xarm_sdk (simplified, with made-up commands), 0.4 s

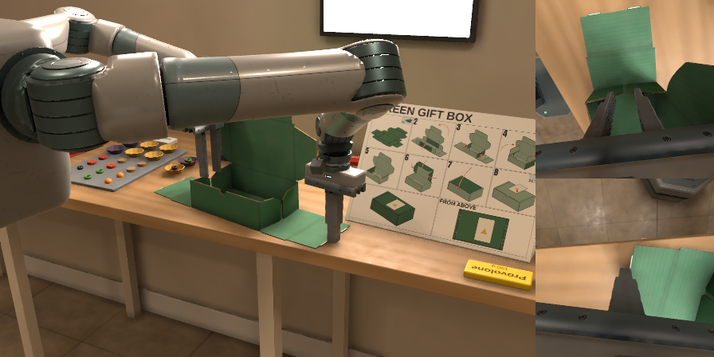R 642 -277 15, -1 0 -100, -1 100 0, 0. L 651 122 80, 1 1 -100, 100 2 1, 36. Base. Camera -347 -951 633, 70 61 -37, 65 -76 -3
right.set_servo_cartesian([642.1, -276.9, 14.9, 180.0, -0.3, -179.6])
right.set_gripper_position(0)
left.set_servo_cartesian([651.2, 121.9, 80.5, 179.5, -0.3, 91.1])
left.set_gripper_position(240)
base.move(0.0, 0.0, 0.0)

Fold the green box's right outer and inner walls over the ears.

right.set_servo_cartesian([642.4, -258.2, 51.0, 163.9, -0.3, -179.1])
right.set_gripper_position(1)
left.set_servo_cartesian([648.7, 121.1, 66.6, 180.0, 0.0, 91.1])
left.set_gripper_position(258)
base.move(0.0, 0.1, 0.0)
